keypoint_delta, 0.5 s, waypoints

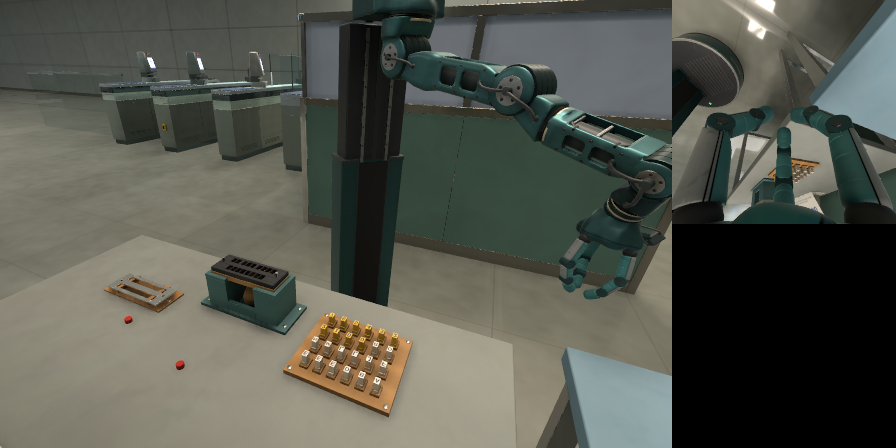R 471 372 517, -21 97 -9, -43 -18 -88, 23, tips 0 -23 153, 16 9 153, -15 9 153. Base. Camera 486, 1 43 90, 100 -2 0

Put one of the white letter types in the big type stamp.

R500500500490496480510504521t500516495i485491492m514491492
